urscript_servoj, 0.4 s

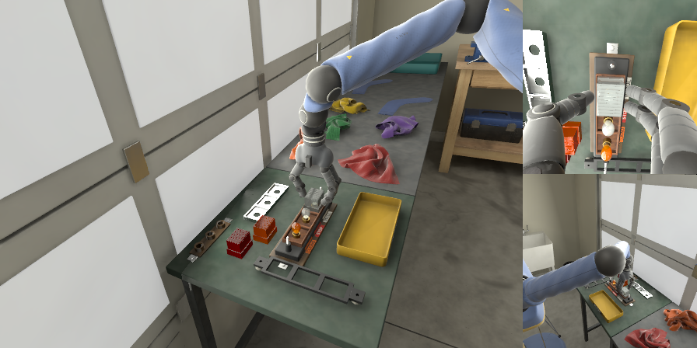R joints 129 34 -128 106 -69 26 -30, 754 -230 885, 0 -1 -100, -99 -10 0, 53, tips 0 -38 177, 15 37 178, -15 37 178. Torso joints 475. Base. Camera 373 522 1465, 53 -68 -51, -82 -57 -9
servoj([2.2484, 0.5966, -2.2313, 1.8542, -1.1985, 0.4516, -0.5177])
rq_move(167)
set_thumb([0.000, -0.038, 0.177])
set_index([0.015, 0.037, 0.178])
set_middle([-0.015, 0.037, 0.178])
set_torso([0.475])
set_base([0.000, 0.000, 0.0000])

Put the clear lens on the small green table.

servoj([2.2430, 0.5962, -2.2313, 1.8557, -1.1951, 0.4450, -0.5150])
rq_move(166)
set_thumb([0.000, -0.039, 0.177])
set_base([0.000, 0.000, 0.0003])
